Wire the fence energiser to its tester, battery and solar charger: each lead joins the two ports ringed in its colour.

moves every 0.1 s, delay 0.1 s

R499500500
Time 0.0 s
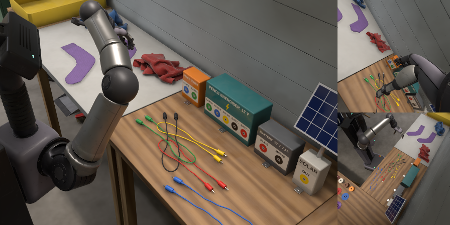C540 R457666524500600500561500579081t513490603i518589604m503590605r489590602e470639436

Rm500499500
Ri498500500m500484499r500491501
Ri496500500m500463488r500464495
Ri496500500m501453468r502447472
Ri497500500m502466463r502458456
Rr502482465
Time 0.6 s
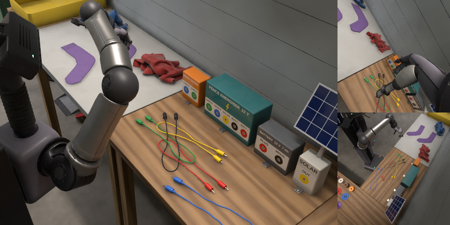C540 R457666524500600500561500579064t513490603i514589604m504544584r490542586e470639436

Rr501497483
Rm500499495r500499494
Rm500500496r500500495
R499497500
R499491500e500492500
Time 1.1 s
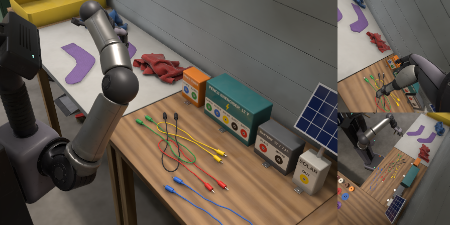C540 R457666524500600500561500579061t513489603i513589604m505537563r491533557e470639436

R499483500e500483500
R499474501e499475500
R499466501e498471501
R499466501e499471501
R499467500e499471501
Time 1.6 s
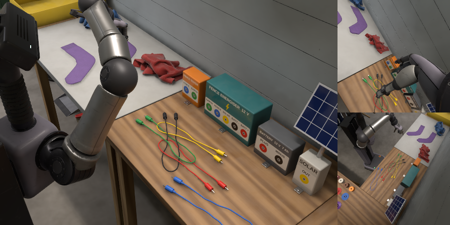C540 R457658524500600500561500579061t513489603i513589604m505537563r491534556e470633436

R499470500e500472500
R499472500e500472500
R499473500e500472500
R499473500e500472500
R499473500e500472500
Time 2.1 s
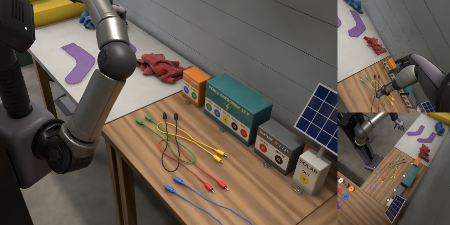C540 R457646524500600500561500579061t513489603i513589604m505537563r491534556e470622436

R499476500e501472499
R499483500e502478499
hold
hold
hold
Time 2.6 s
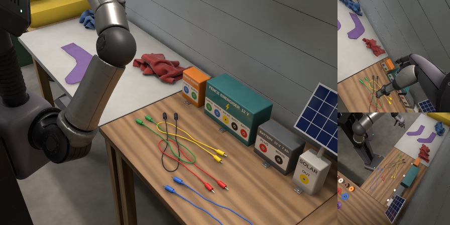C540 R457639524500600500561500579061t513489603i513589604m505537563r491534556e470613436

hold
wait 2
R500502501500503501500
R502507502499507504500
R505514502498513507500
R508521503497519510500
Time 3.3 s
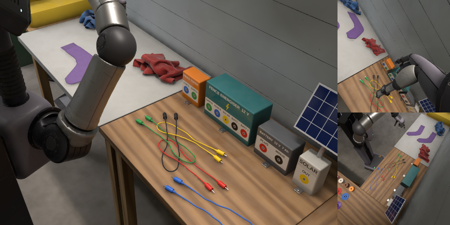C540 R457640524498600500564502577061t513489603i513589604m505537563r491534556e470613436

R510528503497525512500
R513534503496531513500
R516540502496538514500
R519545500495544514500
R522549498495551513500
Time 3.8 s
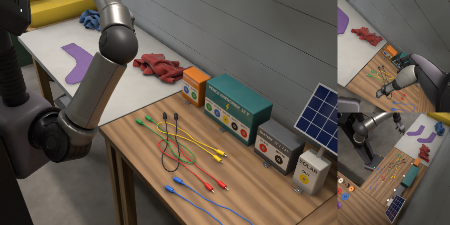C540 R461652525480598499586517548061t513489603i513589604m505537563r491534556e471614440

R524553495494556511500
R527555491494560508500
R529557486493564504500
R530557481492567500500
R530555476491569495500
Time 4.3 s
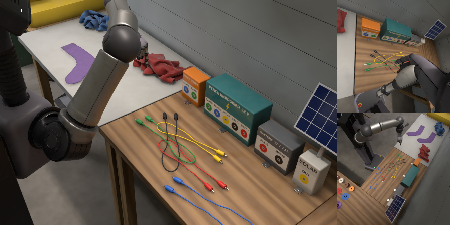C540 R471673522471595511591531473061t513489603i513589604m505537563r491534556e472618448

R530553471490569490500e503515523
R529549467489569484500e503516522
R527544463488567480500e503517521
R525539460487564476500e501517520
R522533459486560473500e500516519
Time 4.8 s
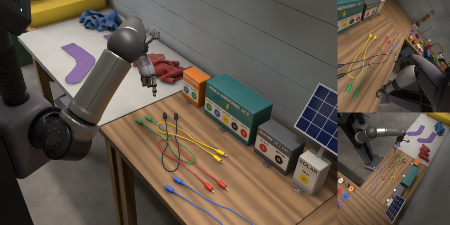C540 R484694511500599513535512407061t513489603i513589604m505537563r491534556e473623456

R519528459486556470500e500516518
R515522460485551469500e500515517
R512517462486546469500e500514515
R509513465486541470500e500513513
R507509469487535471500e500512512
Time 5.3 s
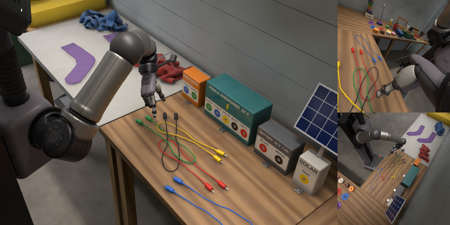C540 R493703494537591481466494406061t513489603i513589604m505537563r491534556e473629463

R504506474488530474500e500511510
R502504479489524477500e499509509
R501502483491519482500e500508507
R500501488493514486500
R500500492
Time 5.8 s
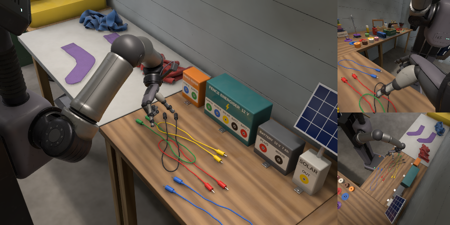C540 R495705484551571452433498426061t513489603i513589604m505537563r491534556e473633467

R500500496498504495500
hold
hold
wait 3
R498499499
R497498499
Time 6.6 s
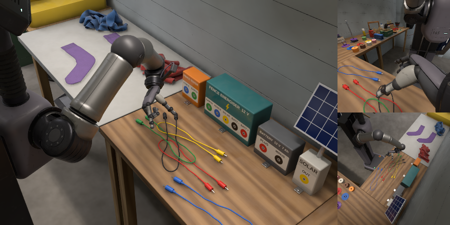C540 R495705483552567447429500429061t513489603i513589604m505537563r491534556e472634468

hold
hold
hold
hold
B501496503
B503485511
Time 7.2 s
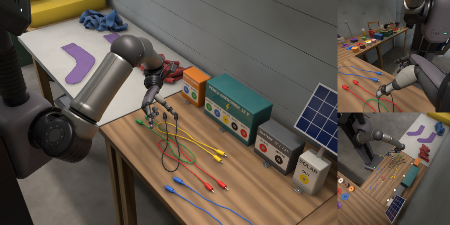C540 R495705483552567447429500429061t513489603i513589604m505537563r491534556e472634467

B507470521
B510456531
B513447538
B514442542
B514441542
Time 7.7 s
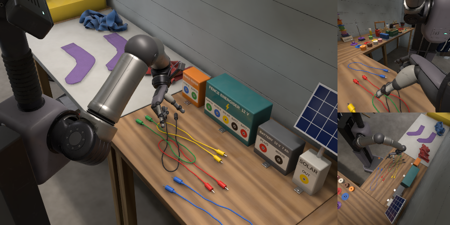C540 R506705484557567452435500424061t513489603i513589604m505537563r491534556e485634467

B513445539
B511454534
B508466525
B504481515
hold
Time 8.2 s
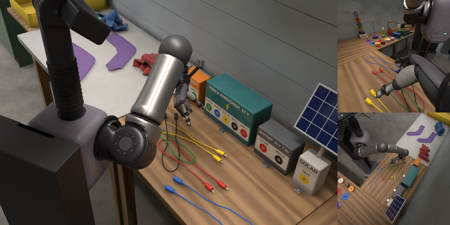C540 R523705488562567460445500416061t513489603i513589604m505537563r491534556e504634469

R496498500
hold
hold
hold
hold
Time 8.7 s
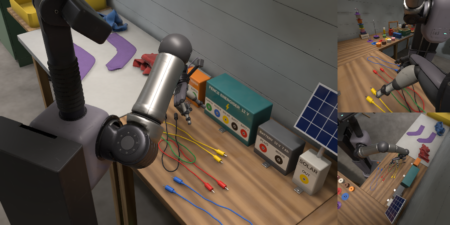C540 R523705489563567461447500415061t513489603i513589604m505537563r491534556e505634469

hold
hold
R502508501t500507501i500493501
R506520502500501500500t500512501i500489501
R513539504500502500500t500513501i500486501
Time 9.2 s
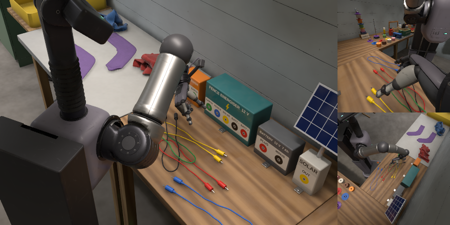C540 R524705489563567461447500415058t513491604i513587605m505537563r491534556e505634469

R518554506500503500500t500512500i500487500
R523565508500503499500t500512500i500487500
R525567508500503499500t500513500i500488500
R524556508t500512500i500490500
R522541506t500509500i500495500
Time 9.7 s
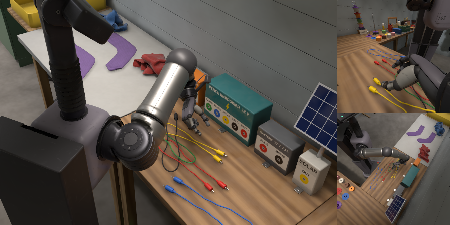C540 R531725491561567458444500417027t513511605i513565605m505537563r491534556e509650475

R514523504t500502499i500494499
R507511502t502521494i503475492m500500498r500500498
R502503501500500500500t500505499i500495499m500500499r500500499
R500500500t502522493i503482493m500500498r500500498
Rt499491503i498513504m500500501r500500501
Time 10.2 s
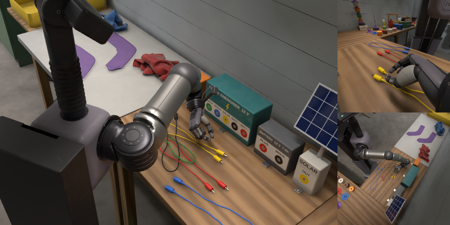C540 R537736493561567457443500418000t514529602i514545602m505537561r491534554e511662478

Rt499489503
hold
hold
Ri500502500
R500501499
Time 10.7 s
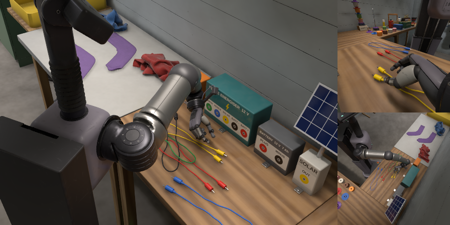C540 R537736493561567457443500418014t513521605i513558606m505537562r491534555e511662478

R508509494
R517518489501500500500
R522525486
R523527485
R518523488
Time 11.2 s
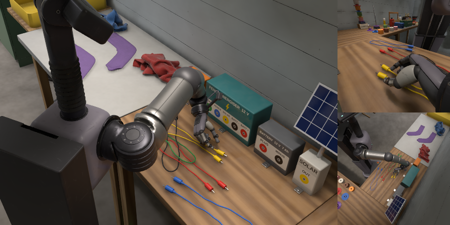C540 R542741490561567457442500418015t513520605i513559605m505537562r491534555e513665477

R511518491
R505511495
hold
R500502499
hold
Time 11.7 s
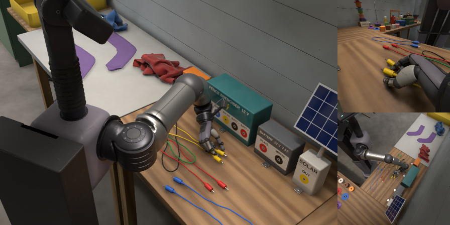C540 R546747488561567458443500418015t513520605i513558605m505537562r491534555e515670476

Rt499500500
hold
Rt499505500i500496500
Rt499506500i500495500
hold
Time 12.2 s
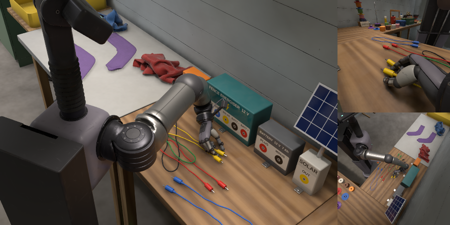C540 R546747488561567458443500418013t514522605i513558606m505537562r491534555e515670476

Rt499506500i500494500
Rt499505500i500494500
Rt499506500i500493500
Rt499506499i500492499
Rt499511497i501487496m500500499
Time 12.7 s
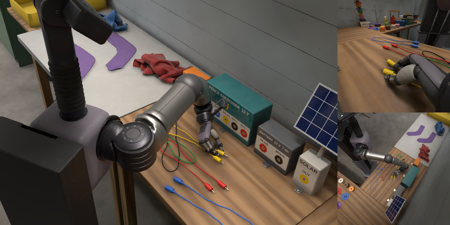C540 R546747488561567457442500418005t514528605i513553607m505537562r491534555e515670476

Rt501520492i503478491m500500497r500500498
Rt502527488i505471487
Rm500500497r500500497
Rm500500497
Rr500500498
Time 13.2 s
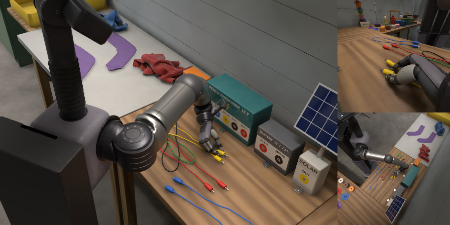C540 R546747488561567457443500418002t514529605i513551606m505537559r491534553e515670476

hold
Rm500500497r500500498
hold
Rr500500498
Rm500500498r500501498
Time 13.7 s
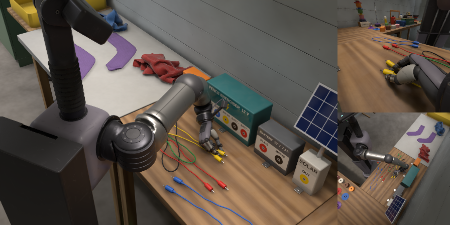C540 R546747488561567457443500418003t514529605i513551606m505537555r491534550e515670476

hold
hold
Rm500501499r500501499
R500500501501499500500
R499493502501497500500
R497483505500494500500
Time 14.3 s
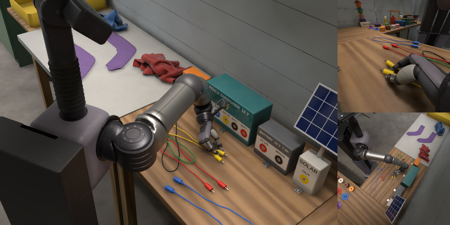C540 R546747488561567457443500418003t514529605i513551606m505538553r491535548e515670476

R494466510500489500500t502523490i505476489r500501499
R490453514500483500500t501516494i503482493e484454502
R488456517500476500500t501514496i503485495e479453502
R488467517500471499500
R488481516500467499500
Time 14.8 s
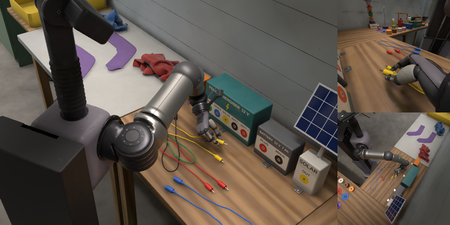C540 R544736492567567468457501410004t513528605i513551606m505538553r491537547e511658476

R489489515500466499500t501515495
R489494515500465500500
R490496515500465500500
R490497515500465500500
R490497515500465500500
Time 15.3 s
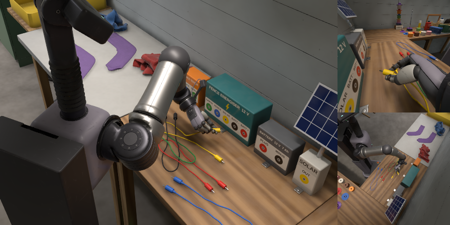C540 R541731499574567497496501400004t512528605i514551606m505538553r491537547e503646477

R491498515500465500500
R493500516500466500500
R504509519500471499500t503515495i501485495
R515518522500478499500
R521520521500486500500
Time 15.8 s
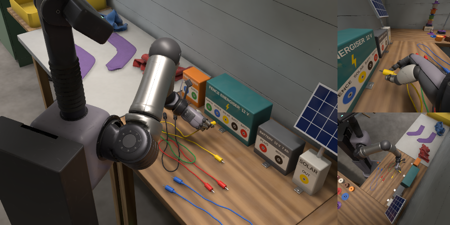C540 R538731507567566534545501411004t512528605i514551606m505538553r491537547e497640476

R522515518500492500500
R515507512t503517494i503482494
Rt502514495i502485495
hold
hold
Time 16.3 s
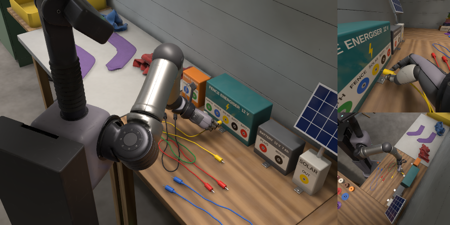C540 R545736514562566542556500417004t514529605i513551607m505538553r491537547e499645478

hold
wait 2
R502499500500496500500
R505499502500493501500
R507499503500493501500
R506499504
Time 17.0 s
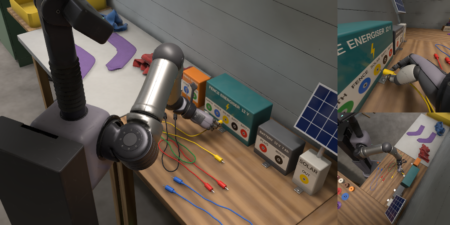C540 R546736514560567545559501420004t514528605i513551606m505538553r491537547e500645477

R505499503
R504499503
hold
R501499501
hold
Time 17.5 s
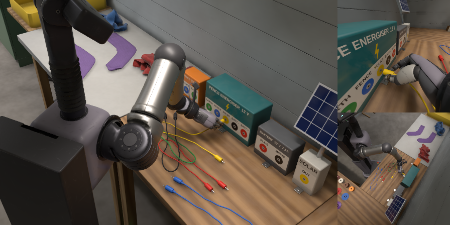C540 R548736515558567546562501421004t513528605i513551606m505538553r491537547e501645477

Rt501517494i503482493
Rt502519493i504480492
Rt502521492i504478491
Rt503524490i503476489
Rt503526489i500473487
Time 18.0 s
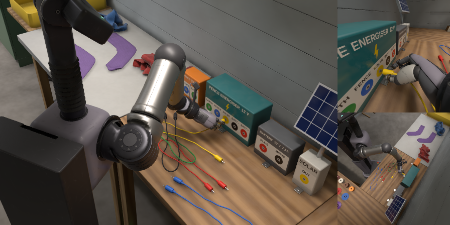C540 R548736515558567546561501421003t513529605i516551607m505538553r491537547e501645477

Rt504527488
Rt504520493i504480492
Rt504525489i504475488
R501499502t505528487i506472486
R503499504t503521492i504479492
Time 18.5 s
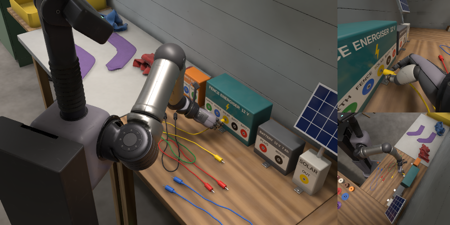C540 R548736516558567546561501421003t513528605i513551606m505538553r491537547e501645477

R505499507503503502500
R508499510506507504500t504524490i505476489
R512499514512513509500t505527488i506472487
R515499518516518512500t505530486i507469484
R514499517515515510500t506532483i507466481
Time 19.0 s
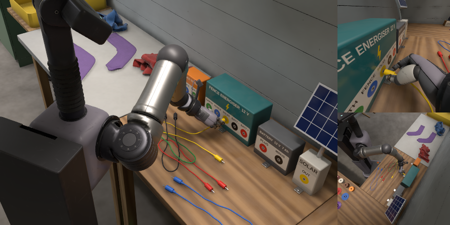C540 R550736518559567546554510417003t512530605i513552606m505538553r491537547e503646476

R510500513t505534481i508463478
R508501511505504503500
Rt509531483
hold
hold
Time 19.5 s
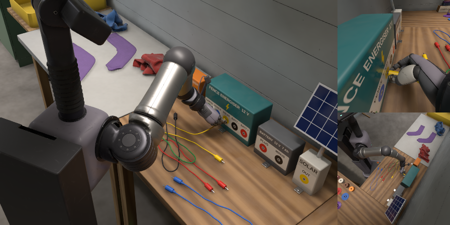C540 R551735519559567546543522412000t505535602i513554607m505538553r491537547e508646474

R503502502496494497500t509523490i506468486
R501502497493490494500t503508497i501488497
R499502495493490492500t500499500i500501500
R497503494495493492500t500499500i500502500e484499506
R493503492497495490500t500498500i500503500
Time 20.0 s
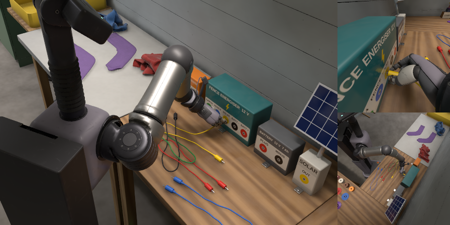C540 R551735519559566547550515415003t505532603i512556607m505538553r491537547e506645475

R489503489498495488500t500498499i500504499
R485502488499495486500t504493500i500503499m500498503r500499504
R484502487499495485500t507492501i500500499m500499503r500497505
R487502489499496487500t507493501i500498499m500499507r500498506
R490502493500497491500t504498501r500499504e490508506
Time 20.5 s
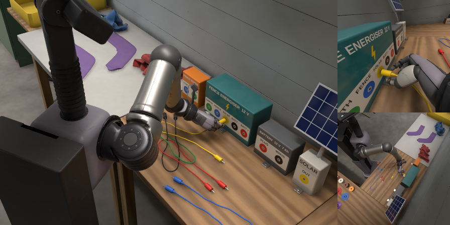C540 R547736515566557549557504418012t510523604i512559606m505537555r491534551e498647479

R494501496500498495500i500498500r500500503e498504502
Rm500500502r500500502
Rm500500502
hold
hold
Rt500505500i500494500
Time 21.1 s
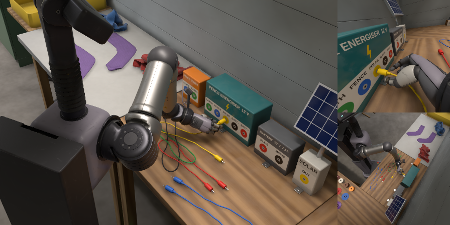C540 R546737513568553551559501420012t513522604i513557606m505536562r491534555e495649480

hold
Ri501493500
Rt500504500i501493500
Rt500504500i501493500
Rt500504500i501493499
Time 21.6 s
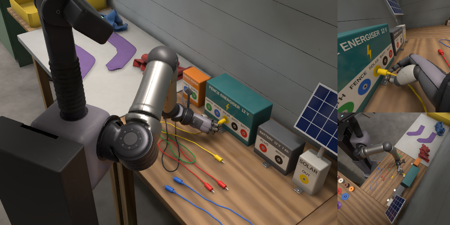C540 R546737513568553551559501420001t513528604i513548606m505536562r491534555e495649480

Ri500497499
Rt501508497i502490496
Rt502516494i503483493m500500498r500500498
Rt503523490i505475488m500500497
Rr500500498
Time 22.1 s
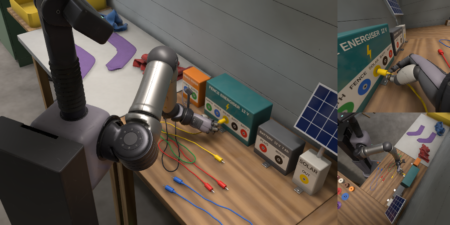C540 R546737513568553550559501419000t513530604i514545606m505536561r491534554e495649480

Rt502523490i504475487m500500497r500500498
Rt502524489i505475487r500500498
Ri505474486m500500497r500500498
R501499502500501500500t502525489r500500498
R503499504502504501500m500500497r500500498
R505499507503507501500r500501498
R507499510504509502500r500501498
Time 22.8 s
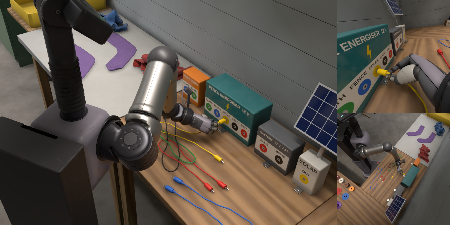C540 R546737513568553550558501419000t512531604i514544606m505536555r491534550e496649480

R508499512505511503500t504525489m500501499r500501498
R510499514506511503500
R511498516506510502500
R514498518504507501500
R515498519503504501500
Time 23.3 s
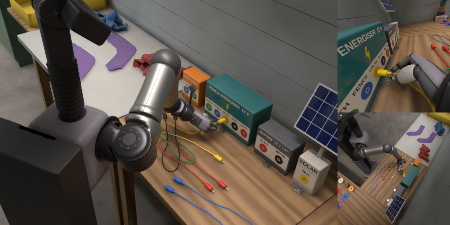C540 R546737514573554543546508411000t508536603i514542605m505537553r491535548e499652480

hold
hold
hold
hold
R517499515
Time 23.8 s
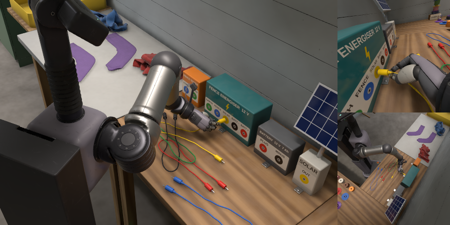C540 R546737515574554540541510409000t508538602i514544606m505537553r491535548e500653480

R517499514
R518500513
hold
R514498511
hold
